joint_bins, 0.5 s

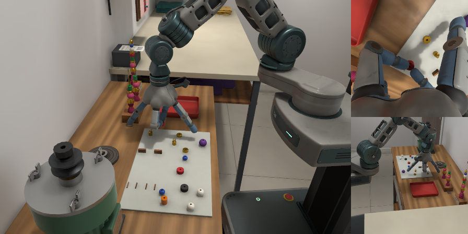R joints 58 -71 37 99 -1 45 -58, 544 -48 38, -2 1 -100, 32 95 0, 11, tips 0 -15 127, 111 0 149, 0 15 127, -109 0 150. Torso joints 521. Base. Camera 571 719 555, -8 -84 -53, -100 9 1

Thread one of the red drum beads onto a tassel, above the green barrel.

118 145 83 113 127 187 160 12 128 128 128 127 128 129 128 128 129 131 128 130 128 128 128 128
